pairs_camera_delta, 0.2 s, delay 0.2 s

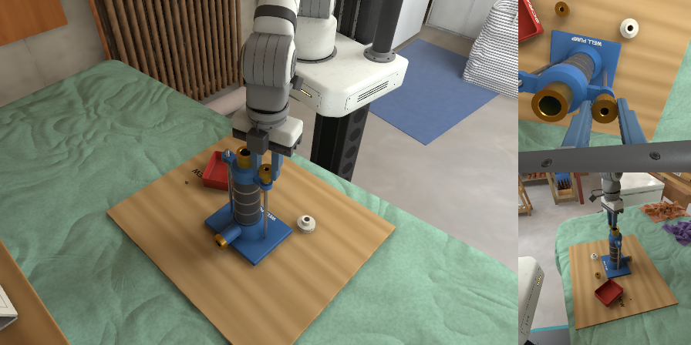R 13 -6 710, 0 70 71, 88 34 -33, 27. Camera 1538, 0 -70 -71

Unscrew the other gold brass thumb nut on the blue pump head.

position x=+0 y=+0 z=+0 rotation rx=+0.0 ry=+0.5 rz=+0.6 grip=+15
